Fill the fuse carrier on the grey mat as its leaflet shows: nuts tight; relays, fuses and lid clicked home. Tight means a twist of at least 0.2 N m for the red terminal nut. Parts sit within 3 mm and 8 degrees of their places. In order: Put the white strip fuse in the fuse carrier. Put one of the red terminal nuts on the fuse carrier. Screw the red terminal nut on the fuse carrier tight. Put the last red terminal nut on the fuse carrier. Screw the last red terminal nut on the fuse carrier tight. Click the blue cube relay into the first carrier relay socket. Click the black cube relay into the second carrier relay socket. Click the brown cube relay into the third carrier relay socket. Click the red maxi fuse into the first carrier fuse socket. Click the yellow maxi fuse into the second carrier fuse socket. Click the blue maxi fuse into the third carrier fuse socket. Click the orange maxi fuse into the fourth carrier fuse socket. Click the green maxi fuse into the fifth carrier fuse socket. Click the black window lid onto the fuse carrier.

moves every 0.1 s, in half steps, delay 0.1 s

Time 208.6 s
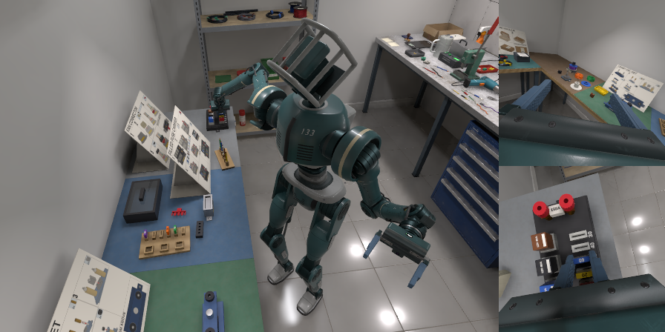C540 R444743659495589545599500512028e502654605 L581681354433507427426494567110e612726451

R499540497
R496508505498500499500
hold
hold
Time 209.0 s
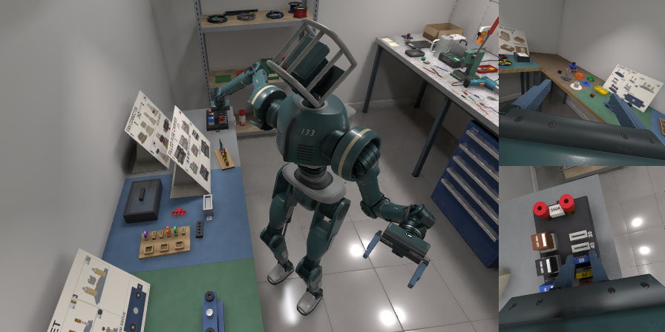C540 R444743659495589545599499512028e502653605 L580681354433507427426494567110e612726451

hold
hold
hold
R499504502
hold
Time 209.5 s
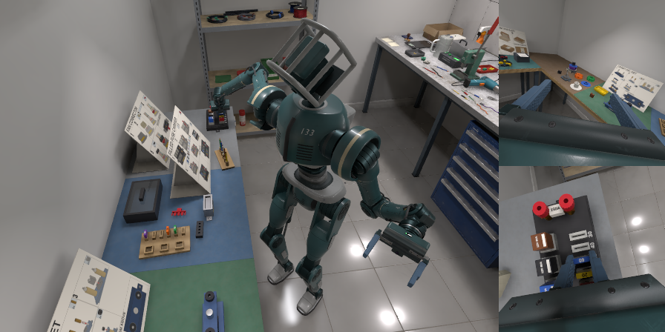C540 R444743659495590544599500512028e502653605 L580681354433507427426494567110e612726451

hold
hold
R500500500
hold
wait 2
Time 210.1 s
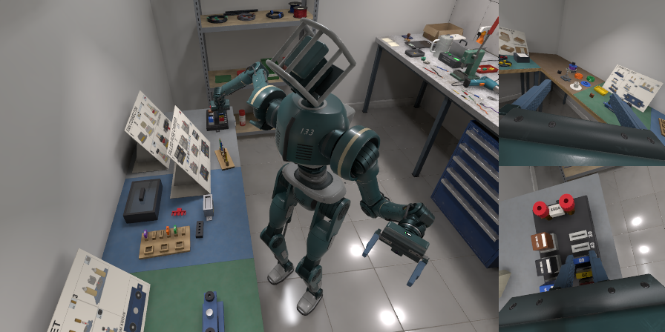C540 R444743659495589544599500512028e502653605 L580680354433507427426494567110e612726451

R500500500500500500510
hold
hold
hold
hold
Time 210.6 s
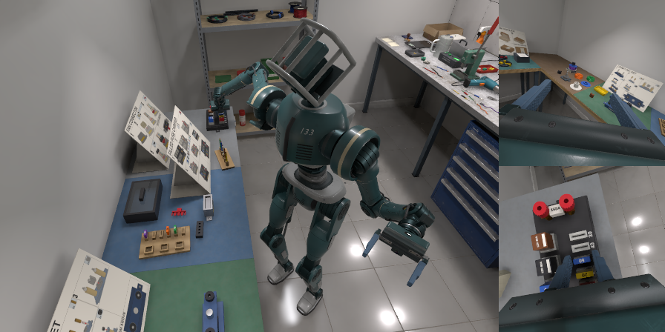C540 R444743659495589544599500512038e502653605 L580680354433507427426494567110e612726451

hold
R497482501
R495460498
R491436476499494497500
R483422449498488495508
